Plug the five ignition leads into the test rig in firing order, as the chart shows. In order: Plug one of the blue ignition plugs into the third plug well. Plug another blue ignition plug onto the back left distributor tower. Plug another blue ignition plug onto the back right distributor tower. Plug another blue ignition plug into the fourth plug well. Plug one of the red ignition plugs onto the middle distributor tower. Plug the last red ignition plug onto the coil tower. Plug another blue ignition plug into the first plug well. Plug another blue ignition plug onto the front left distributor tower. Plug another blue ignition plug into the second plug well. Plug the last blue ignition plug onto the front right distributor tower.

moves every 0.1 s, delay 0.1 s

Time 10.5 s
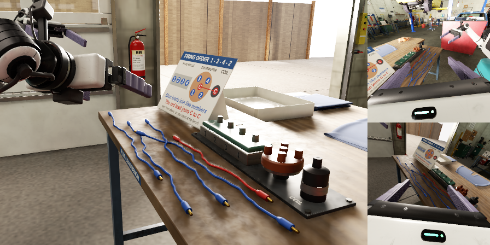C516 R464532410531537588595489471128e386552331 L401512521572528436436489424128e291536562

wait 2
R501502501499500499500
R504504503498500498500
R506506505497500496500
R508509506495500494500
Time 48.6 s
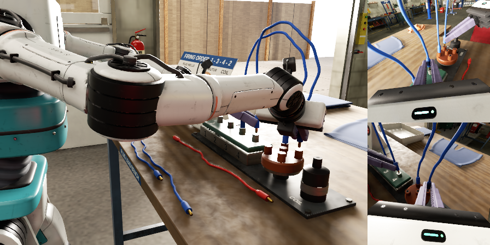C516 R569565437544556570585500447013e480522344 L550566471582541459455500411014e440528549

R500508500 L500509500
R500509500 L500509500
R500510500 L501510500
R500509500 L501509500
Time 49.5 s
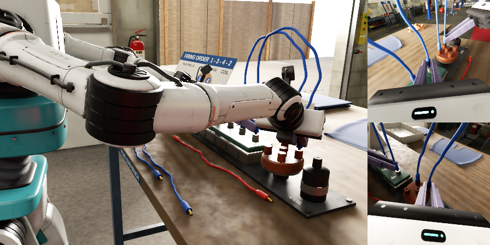C516 R569568437544555571585499447013e480523345 L550569471582540459455500411014e440531549

R499514500501500500500 L500513500499500498500
R499516500 L500515500
R500517500 L501516500501500503500e500506497
R500516500496499504500 L501517500502500505500e503499497
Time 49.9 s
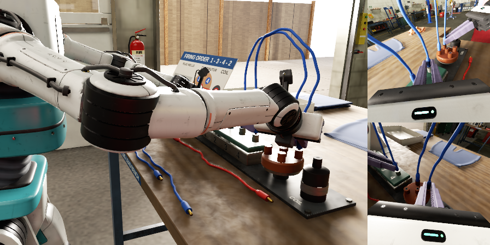C516 R569568437546552572585499447013e479525344 L549569471583536458455501411014e438535548

R500516500495499505500 L501517500502500506500e505493498
R500514500495500504500 L501516500502500507500e506491498
R500512500495500503500 L501513500502499506500e506492497
R500508500497500502500 L501507500501499503500e503495499
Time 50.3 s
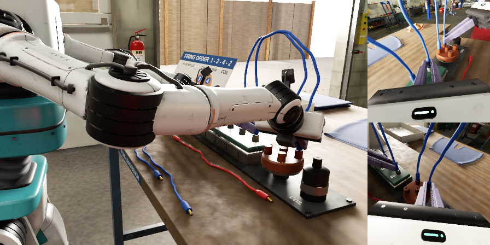C516 R569569437544556570585499447013e480523345 L550571471581541459455500411014e440532548

R499503500500499501500 L500503500500500501500e500501500
R499500500 L500500500e499500501
R499498500 L500498500500500500500e500498501
R499498500500500500500
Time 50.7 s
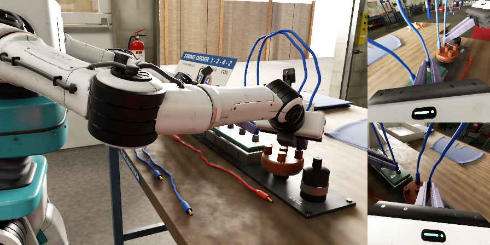C516 R569569437543557570585500447013e480523345 L550571471581541459455500411014e439532548

hold
hold
hold
R499498500500500500515 L500498500500500500514
hold
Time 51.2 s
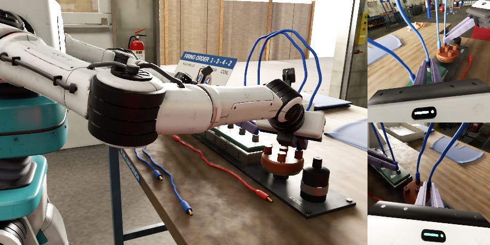C516 R569569437544557570585500447013e480523345 L550571471581541459455500411014e439532548

hold
hold
hold
L499502501500500500500
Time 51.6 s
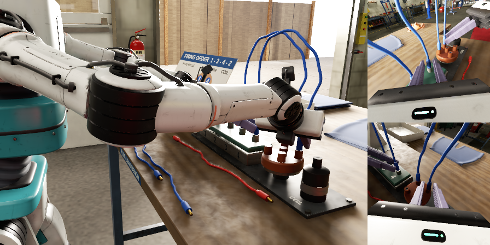C516 R569569437544556570585500447028e480523345 L550570471581541459455500411028e439532548

R500500499 L498501501
R496498493 L493499503
R491497486 L485497507
R483496478498499500500 L474495510502501502500
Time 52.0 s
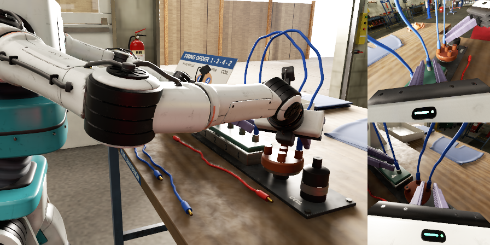C516 R567568434544556570585500447028e478522342 L546569473581541459455500411028e437532551

R476494474495497500500 L466494510504501504500
R471493475490494501500 L463494504507503508500
R468493479486492501500 L463495498511504512500e502461511
R470496483483492501500 L466496498513505513500e506455506
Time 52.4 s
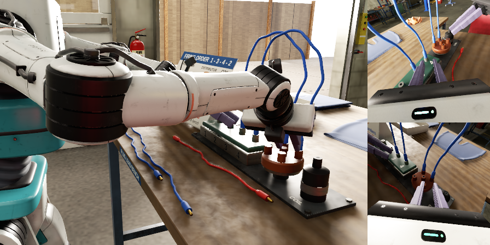C516 R555565423539566565589493454028e471517332 L531566475575554461452504413028e433522559

R474498486482492501500 L468499500513505514500
R480500490483491501500 L472502505513505515500
R485503492483491501500 L476504507513505514500
R490506495483491501500 L480506510513505514500
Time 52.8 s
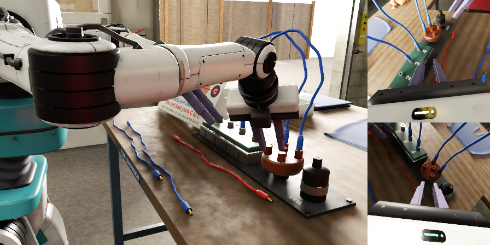C516 R546565418531581550594484469028e471513332 L519567476560574469444511418028e435508559

R494507498483492501500 L483508514514505514500
R497508499482492501500 L486508516513505514500
R498509499482492501500 L487508516513504514500
R499508498483492500500e516493520 L487508518513504514500
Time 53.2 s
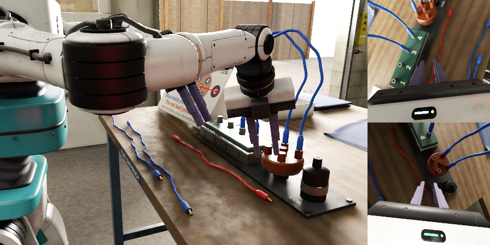C516 R544568418525592530597479486028e479511340 L512570483541589482436514425028e439500555

R499508498483492500500e515491520 L487508517513505514500
R499508498483492501500 L487507517513505513500
R499508499483492501500 L487507518513504513500
R499508499483492500500 L487507519513504513500
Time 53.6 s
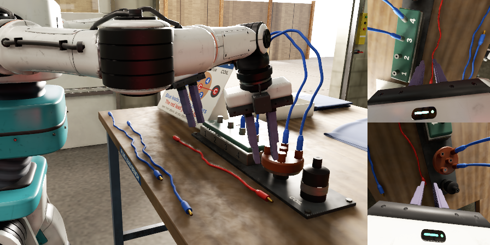C516 R543572417521597508598478504028e485508350 L506573491521598498428514432028e443497549

R499507498483491500500 L486506518513504513500
R499507498483492501500 L487506518513504513500
R499507498483492501500 L487506518513504513500
R500506499483492500500 L487506518513505513500
